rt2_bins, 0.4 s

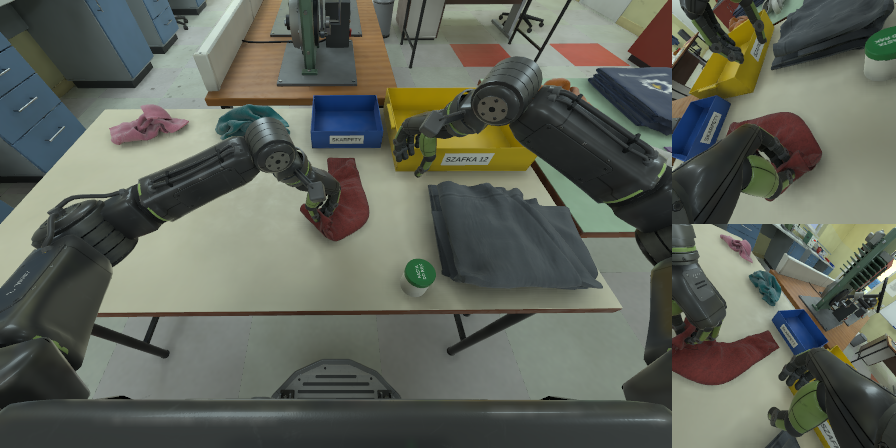R 525 -157 140, 0 1 -100, 86 50 1, 40, tips 15 19 124, 21 74 125, 4 74 125, -13 75 122, -28 77 109. L 457 37 46, -12 14 -98, -60 78 19, 4, tips 17 -40 123, 21 -59 126, 4 -59 125, -13 -54 122, -28 -56 109. Base. Head 0 54. Camera 96 -1 515, 59 0 -81, 0 -100 0

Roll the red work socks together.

0 128 128 128 128 128 128 148 128 128 128 128 128 128 128 128 128 128 128 128 128 128 128 133 120 130 173 162 141 255 128 128 128 128 128 128 128 128 128 129 129 128 128 129 128 128 128 128 128 128
